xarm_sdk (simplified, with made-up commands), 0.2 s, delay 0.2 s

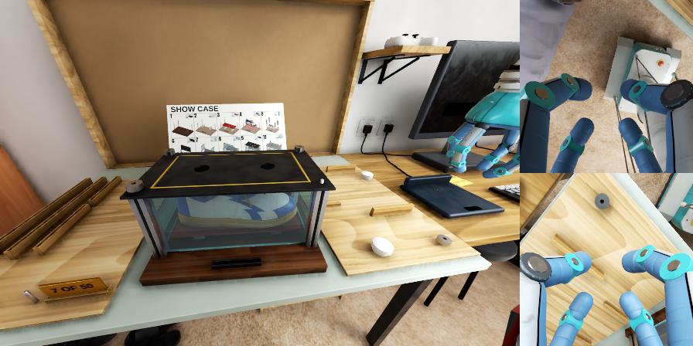R 190 -545 205, 0 1 -100, 41 91 1, 36, tips 0 -24 123, 25 0 123, 0 25 123, -25 0 123. L 364 333 312, 1 0 -100, 84 -54 1, 34, tips 0 24 123, 24 0 123, 0 -24 123, -23 0 123. Base. Head -32 29. Camera 153 -48 350, 74 -47 -48, -53 -85 0
right.set_servo_cartesian([189.6, -544.7, 204.7, 179.5, -0.1, 155.9])
right.set_gripper_position(240)
right.move_thumb(0.0, -24.4, 123.3)
right.move_index(25.0, 0.0, 123.0)
right.move_middle(0.0, 24.6, 123.2)
right.move_ring(-24.8, 0.0, 122.7)
left.set_servo_cartesian([364.0, 333.2, 312.4, 179.5, -0.1, 57.6])
left.set_gripper_position(229)
left.move_thumb(0.0, 23.7, 123.2)
left.move_index(23.8, 0.0, 123.3)
left.move_middle(0.0, -23.7, 123.5)
left.move_ring(-23.5, 0.0, 123.2)
base.move(0.0, 0.0, 0.0)
head.move(-32.0, 28.7)

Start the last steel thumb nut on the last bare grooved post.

right.set_servo_cartesian([166.9, -561.6, 125.2, 179.9, -0.2, 165.9])
right.set_gripper_position(238)
right.move_thumb(0.0, -23.6, 123.3)
right.move_index(25.1, 0.0, 122.9)
right.move_middle(0.0, 24.2, 123.1)
right.move_ring(-24.9, 0.0, 122.6)
left.set_servo_cartesian([364.6, 332.7, 312.3, 179.5, -0.1, 57.6])
left.set_gripper_position(231)
left.move_thumb(0.0, 23.8, 123.2)
left.move_index(23.4, 0.0, 123.2)
left.move_middle(0.0, -24.0, 123.6)
left.move_ring(-23.9, 0.0, 123.6)
base.move(-0.1, 0.0, 0.0)
head.move(-31.9, 28.7)
